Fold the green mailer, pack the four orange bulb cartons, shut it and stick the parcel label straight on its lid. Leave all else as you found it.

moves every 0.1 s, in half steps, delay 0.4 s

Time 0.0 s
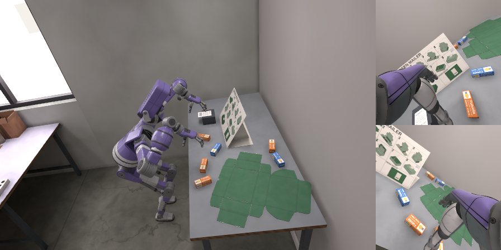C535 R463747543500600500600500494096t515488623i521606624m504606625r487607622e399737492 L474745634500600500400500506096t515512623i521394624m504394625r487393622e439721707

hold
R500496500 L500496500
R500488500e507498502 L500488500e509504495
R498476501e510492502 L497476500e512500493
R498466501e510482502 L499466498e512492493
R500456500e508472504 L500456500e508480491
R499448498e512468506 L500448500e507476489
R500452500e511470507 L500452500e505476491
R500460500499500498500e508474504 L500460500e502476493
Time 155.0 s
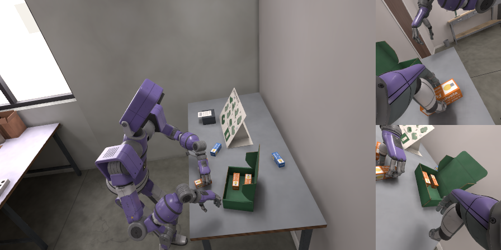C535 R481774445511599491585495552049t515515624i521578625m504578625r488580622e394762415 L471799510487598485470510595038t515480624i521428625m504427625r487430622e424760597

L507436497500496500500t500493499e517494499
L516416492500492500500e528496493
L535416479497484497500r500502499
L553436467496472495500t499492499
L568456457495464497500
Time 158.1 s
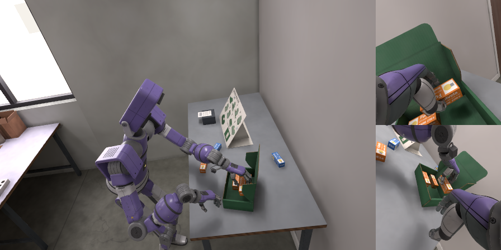C535 R481774445511599491585495552049t515515624i521578625m504578625r488580622e394762415 L529777475521595476407527525034t515478624i521429625m504429625r488430622e454760552

L505550491e491508489
L504548502e490508498
L503542507
L502530509
L502518506
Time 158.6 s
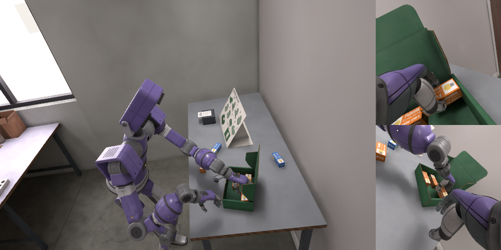C535 R481774445511599491585495552049t515515624i521578625m504578625r488580622e394762415 L530791469521595476407527525034t515478624i521429625m504429625r488430622e454760549

L503508503
hold
hold
Lt500496500i500503500r500501500
Lt500501500i500501500m500501500r500501500
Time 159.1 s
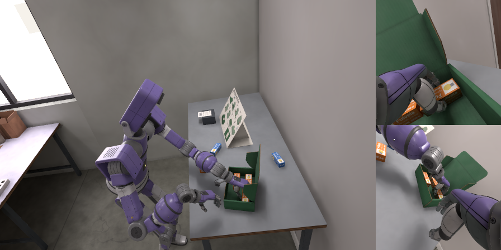C535 R481774445511599491585495552049t515515624i521578625m504578625r488580622e394762415 L531798471521595476407527525034t515478624i521429625m504429625r488430622e452761549

Li500499500m500499500r500499500
L500502500t500502500i500498500m500498500r500498500
Lt500502500i500498500m500497500r500497500
L500500500i500498500m500497500
hold
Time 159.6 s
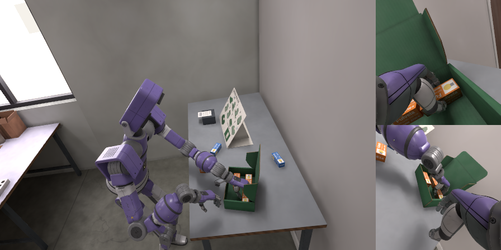C535 R481774445511599491585495552049t515515624i521578625m504578625r488580622e394762415 L531798471521595476407527525036t516480624i521428626m504429625r488430622e452761549

Lm500498500
L501484502
L500458503
L496430511500502500500
L488408523502506499500r500497500
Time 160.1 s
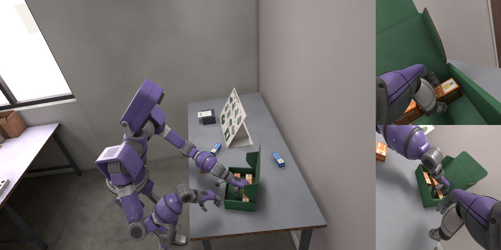C535 R481774445511599491585495552049t515515624i521578625m504578625r488580622e394762415 L531798471521595476407527525041t515481624i521425626m504426625r488427622e452761549

L481418534500514497500e517484556
L476450537501528494500t500501500i500499500
L476478537501536494500
L475492536502540496500
L477494535503540495500
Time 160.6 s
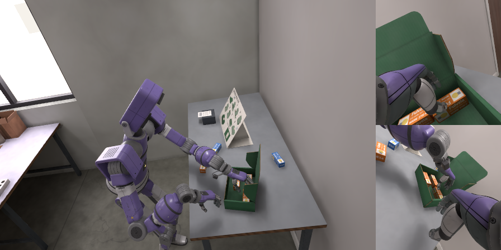C535 R481774444511599492585495552049t515515624i521578625m504578625r488580622e394762415 L529781475522595475409528529042t516481624i521425626m504425625r488425622e455759556

L477494535502540493500
L477494535501540494500
L475494536501540494500
L477496535501540494500
L477496535501540494500
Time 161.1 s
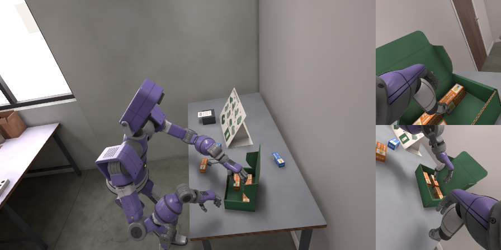C535 R481774445511599492585495552049t515515624i521578625m504578625r488580622e394762415 L522777484518594471425532558043t515482624i521424626m504425625r488424622e457753575

L478496533501540494500
L477494535502540493500
L477496535502540493500
L477496535502540496500
L477498535502540496500
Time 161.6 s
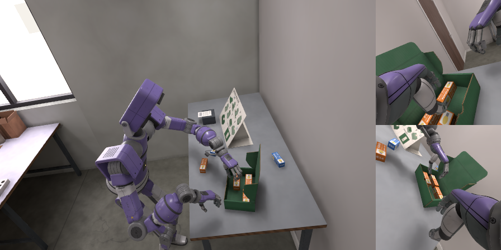C535 R481774445511599492585495552049t515515624i521578625m504578625r488580622e394762415 L516776493512593466453535581043t515482624i521424626m504425625r488424622e458742590

L477500532501540494500
L475506533501540492500
L475508533502540493500
L475508533502540493500
L477508532501540494500
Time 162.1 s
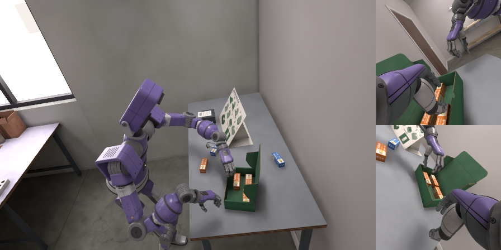C535 R481774445511599491585495552049t515515624i521578625m504578625r488580622e394762415 L510775501506593465485536592043t515482624i521424626m504425625r488424622e458737596

L477508532502540493500
L475508533503540495500
L478508533503540495500
L478508533502540493500
L475508533502540493500
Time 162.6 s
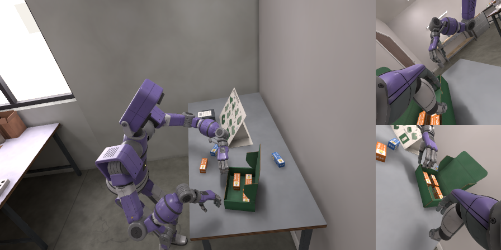C535 R481774445511599491585495552049t515515624i521578625m504578625r488580622e394762415 L503777510499594465520534592043t515482624i521424626m504425625r488424622e457737597

L475508533502540493500
L477508532503540495500e512490496
L477508532503540495500e512488496
L475508533503540495500
L475506533502538493500
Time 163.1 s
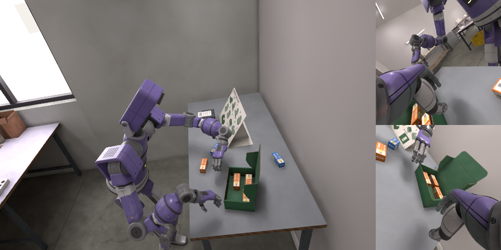C535 R481774445511599491585495552049t515515624i521578625m504578625r488580622e394762415 L497779519493594468553531579043t515482624i521424626m504425625r488424622e459737595

L474508531502538493500
L475506533502540493500
L477506532502540493500
L476506530502540493500
L476508530503538495500
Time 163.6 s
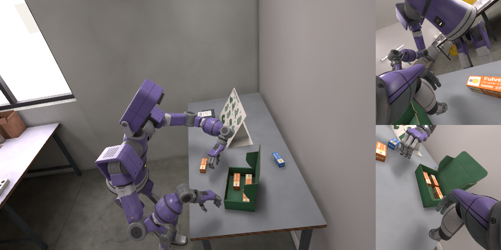C535 R481774445511599491585495552049t515515624i521578625m504578625r488580622e394762415 L490781527489596473579525556043t515482624i521424626m504425625r488424622e461735595

L475508533503538495500
L475506533502538493500
L476506530502540493500e505480509
L476506530502540493500e506474511
L477506532503538495500e507472512
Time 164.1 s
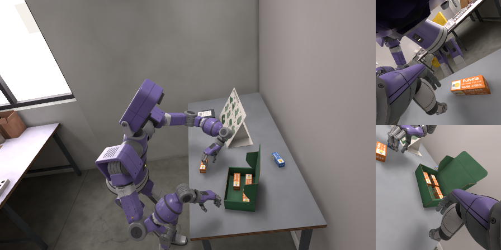C535 R481774445511599491585495552049t515515624i521578625m504578625r488580622e394762415 L484783536486597479595519526043t515482624i521424626m504425625r488424622e461734595

L477506532503536495500e506472513
L477506529502534496500e504472512
L482504522501530494500e502478509
L487504516500522497500
L490504510502512499500
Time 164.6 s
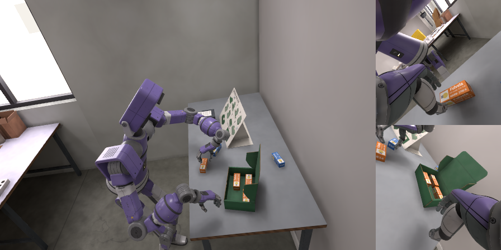C535 R481774445511599491585495552049t515515624i521578625m504578625r488579622e394762415 L478785544486598486599513492043t515482624i521424626m504425625r488424622e462728598

L495502507502506499500
hold
hold
hold
L499518496t500506501i500494500m500494501r500494500
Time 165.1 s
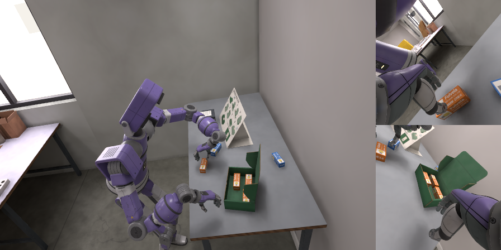C535 R481774445511599491585495552049t515515624i521578625m504578625r488580622e394762415 L474786548486598489596511475043t515482624i521424626m504425625r488424622e462725600

L501540492t500509501i500491500m500491501r500491500
L501554492t500508500m500492500
L501554494500502500500
L500544497
L500532497
L500516500
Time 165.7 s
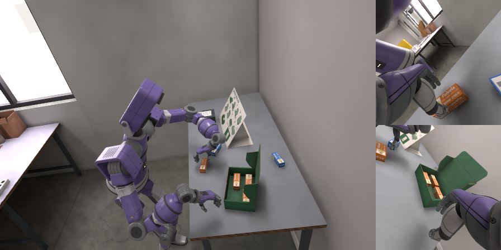C535 R481774445511599491585495552049t515515624i521578625m504578625r488580622e394762415 L475792547486598489596511475058t515490625i521416626m504417626r488416622e462728597

hold
hold
hold
Lt500493500i500505500m500505500r500505500
Lt500487500i500511500m500511500r500511500
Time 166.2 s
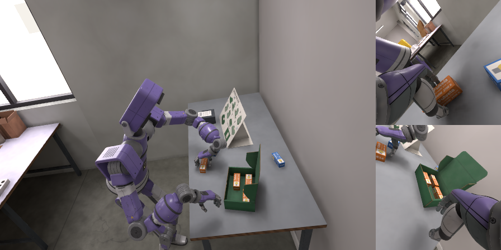C535 R481774445511599491585495552049t515515624i521578625m504578625r488580622e394762415 L475799547486598490596511474061t515491624i521415626m504415625r488415622e462731595

Lt500487500i500512500m500512500r500512500
Lt500489500i500512500m500512500r500512500
Lt500501500i500502500m500501500r500506500
Lt500497499i499502499m500500499r500504500
Lt500492498i499503499r500502499
Lt500492499m500501500r500503499
R495500478 L500486500t500493499i500505499m500502500
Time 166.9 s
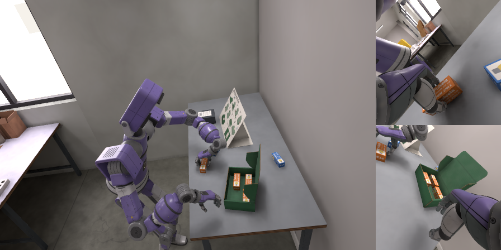C535 R481774445511599491585495552049t515515624i521578625m504578625r488580622e394762415 L475799547486599490596511474035t515479625i521428626m504429625r488429622e462731595

R485500440 L500458500i500506499r500502499
R477500418 L502432496500494500500t499492499m500502500
R478500420 L507416489500486500500
R486500445 L513426484501476502500r500501500e507468512
R494500474 L519454479503468500500
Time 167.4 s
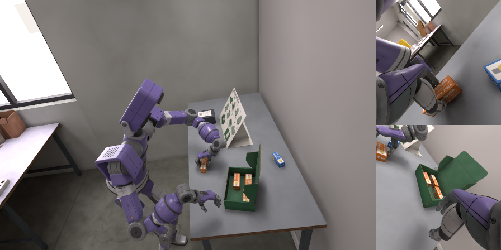C535 R481774442511599491585495552049t515515624i521578625m504578625r488580622e391761413 L475797547486598489596511474035t516478624i521428625m504429625r488430622e462730596

L521480475503462500500
L523488474503460500500
L523490474501460502500
L523488474501460502500
R500500500 L521490472503460500500
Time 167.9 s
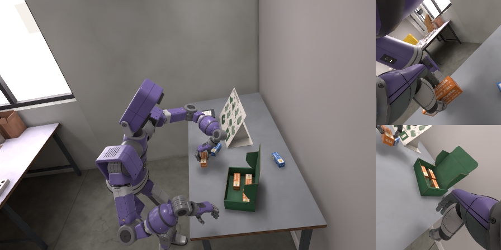C535 R477774428511599492585494552049t515515624i521578625m504578625r488580622e385757407 L478781543489599489599511493034t515478624i521429625m504429625r487430622e463724598

L521488472503460500500
L521490472503460500500
L523488474503460500500
L523488474503460500500
L523488474502460499500
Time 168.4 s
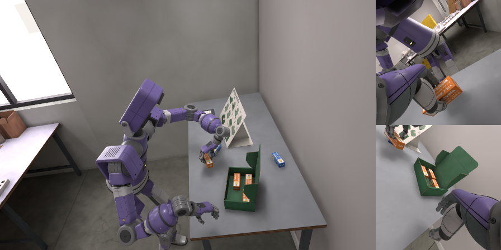C535 R477774428511599491585495552049t515515624i521578625m504578625r488580622e385757407 L483779536492599488595511528034t515478624i521429625m504429625r487430622e464724598

L520490474502460499500e498488510
L520490474502460499500e498490510
L520488471503458500500
L519488472502460499500
L517488470502462499500
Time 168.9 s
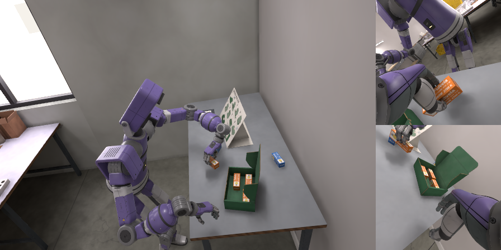C535 R477774428511599491585495552049t515515624i521578625m504578625r488580622e385757407 L489776529497599488579510560034t515478624i521429625m504429625r487430622e463723599

L517490470502462499500
L517490470502460499500
L517490470502460499500
L517490470502460499500
L517490470502460499500
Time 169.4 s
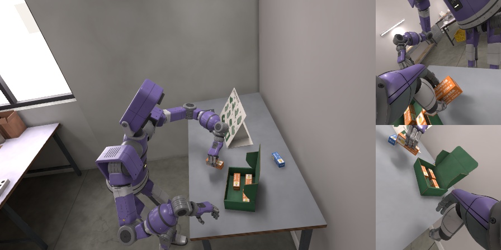C535 R477774428511599491585495552049t515515624i521578625m504578625r488580622e386757407 L494773522501599490553508585034t515478624i521429625m504429625r487430622e462723601

L517488470502460499500
L519488469502458499500e506490498
L518490468502460499500
L516490469502460499500
L517490470502460499500
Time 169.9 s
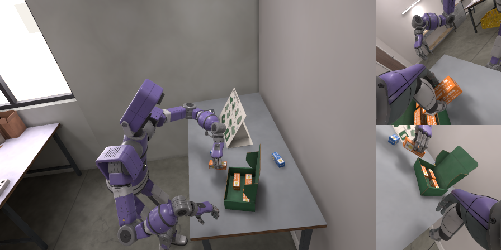C535 R477774428511599491585495552049t515515624i521578625m504578625r488580622e386757407 L499770514505600493519506598034t515478624i521429625m504429625r487430622e463722601

L518490468502458499500
L518496468502460499500
L516502466503460497500
L516508466503458497500
L515510465502460499500
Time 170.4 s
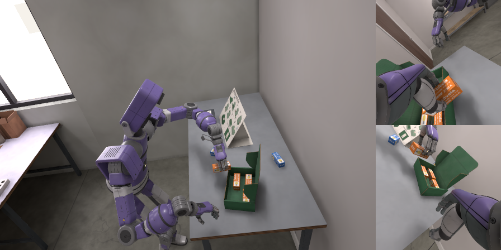C535 R477774428511599491585495552049t515515624i521578625m504578625r488580622e386757407 L504768507508600497483504599034t515478624i521429625m504429625r487430622e466721598

L516512466503460500500
L518512465503460500500
L515514465503460497500
L515514465503460497500
L515512465504458499500e518516439
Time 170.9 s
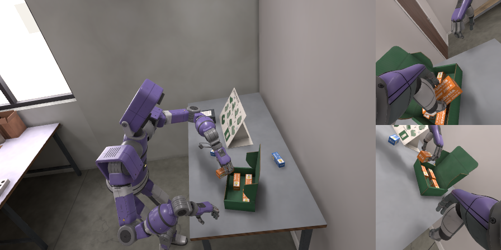C535 R477774428511599491585495552049t515515624i521578625m504578625r488580622e386757407 L508769498509600502450502587034t515478624i521429625m504429625r487430622e470726588

L517512463503460500500e517512435
L517512463502460499500
L517514463503460497500
L516512466503462497500
L514510470504466499500
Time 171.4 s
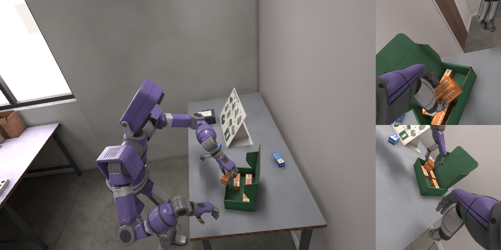C535 R477774428511599491585495552049t515515624i521578625m504578625r488580622e386757407 L512772489507599508423500563034t515478624i521429625m504429625r487430622e474730573

L513508474502470499500t501492498m500502499r500501500
L509506480502478499500
L506504488502486499500
hold
L502502499500498500500
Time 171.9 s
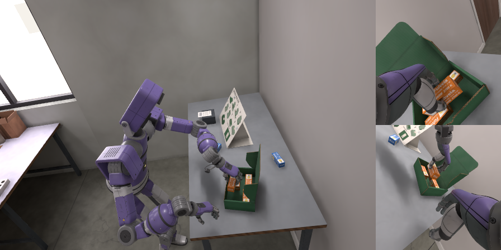C535 R477774428511599491585495552049t515515624i521578625m504578625r488580622e386757407 L516775481504599513406500534034t515478624i521429625m504429625r487430622e476734556

hold
L500500500
hold
hold
L502522490500498500500
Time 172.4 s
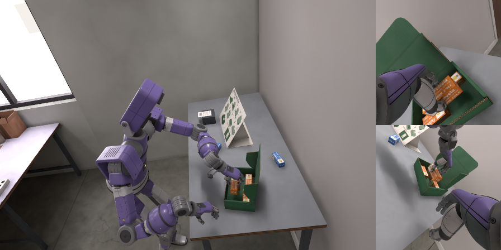C535 R477774428511599491585495552049t515515624i521578625m504578625r488580622e386757407 L517776479504599514403500526034t516478624i521429625m504429625r487430622e476734553

L505542478500496500500
L500554469500496500500e491514464
L496552467
L496552480
L497554493
L501548504
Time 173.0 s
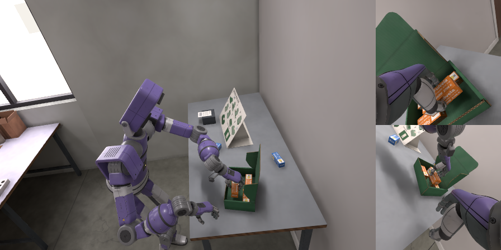C535 R477774428511599491585495552049t515515624i521578625m504578625r488580622e386757407 L518783475503599514403500524034t516478624i521429625m504429625r487430622e474736548

L502540506
L501530507
L502518506
L499514506
hold
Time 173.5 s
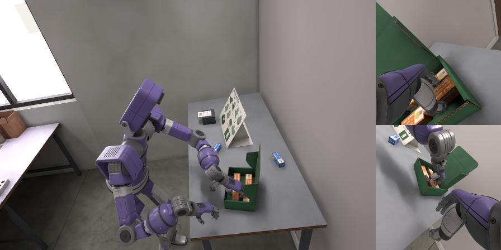C535 R477774428511599491585495552049t515515624i521578625m504578625r488580622e385757408 L517796473503599514403500524034t516478624i521429625m504429625r487430622e471741545

Lt499492498i501505499
hold
L499508506
L499484506
L501456507e515478509
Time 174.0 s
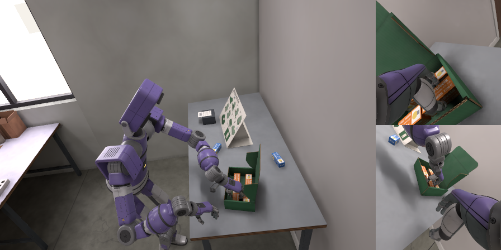C535 R477774428511599491585495552049t515515624i521578625m504578625r488580622e385757408 L518796473505599513403502524034t516478624i521429625m504430624r487430622e471742546

L502434506e520470512
L502436509
L500454510
L502466509
L502484506
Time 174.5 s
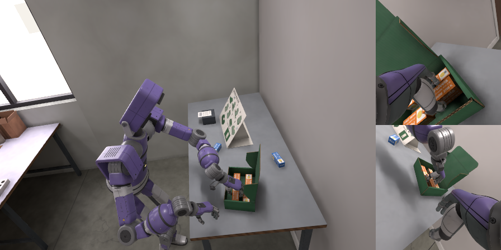C535 R477774428511599491585495552049t515515624i521578625m504578625r488580622e386757407 L518789474504599513403501524034t515479624i522429625m504429624r487430622e473738547

L503492503
Lt501491499
hold
hold
hold
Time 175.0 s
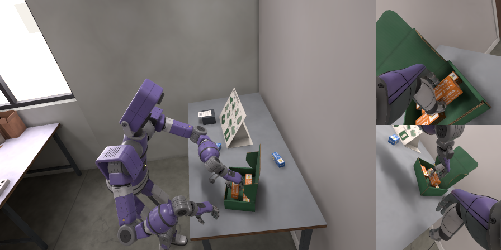C535 R477774428511599491585495552049t515515624i521578625m504578625r488580622e386757407 L518782476503599514403500524034t515479624i522429625m504429624r487430622e475736549

hold
hold
L500502500
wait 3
L496522485
L493542475
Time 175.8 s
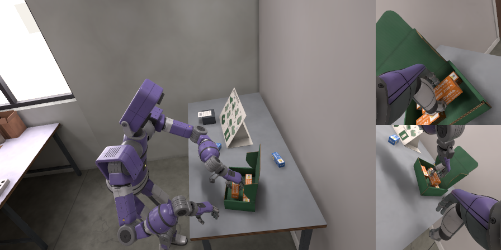C535 R477774428511599491585495552049t515515624i521578625m504578625r488580622e386757407 L518782476503599514403500524034t515478624i522429625m504429624r487430622e475736549

L493556475
L497552487
L500550500
L501542507
L502530509e497506505
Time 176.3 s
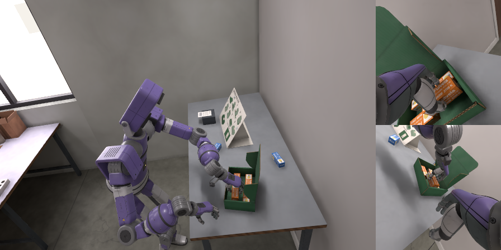C535 R477774428511599491585495552049t515515624i521578625m504578625r488580622e386757407 L517789472503599514403500524034t515478624i522429625m504429624r487430622e473739546

L502518509
hold
hold
hold
hold
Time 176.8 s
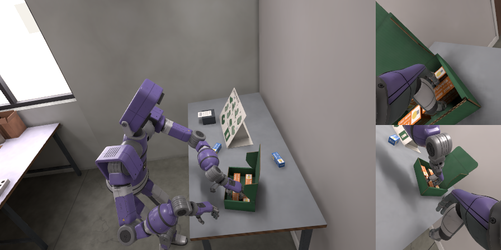C535 R477774428512599491585495552049t515515624i521578625m504578625r488580622e385757407 L517796473505599513403501524034t515478624i522429625m504430624r487430622e471741545

L500484510
L502456512
L505434509
L502436509
L500452510
L502468509
